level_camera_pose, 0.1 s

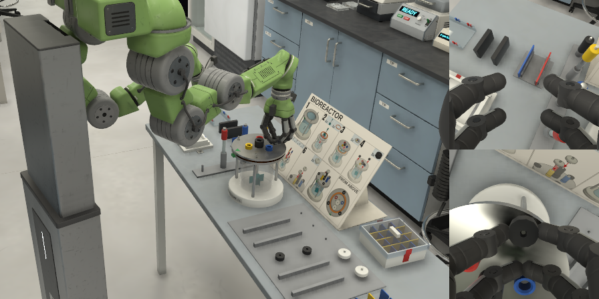R 196 842 1581, 0 100 0, 81 0 -58, 21, tips 18 -19 147, 18 18 147, -18 4 142, -18 -8 143. L 2 785 1768, 42 75 50, 76 0 -65, 32, tips 18 24 147, 18 -24 147, -18 -25 147, -18 24 147. Base. Camera 1033, 2 49 87, 100 -3 0
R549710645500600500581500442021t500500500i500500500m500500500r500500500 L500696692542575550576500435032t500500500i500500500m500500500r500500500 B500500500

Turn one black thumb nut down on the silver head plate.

R548710647500600500552500414006t500510496i500484494m500497499r500503499 Li500500501
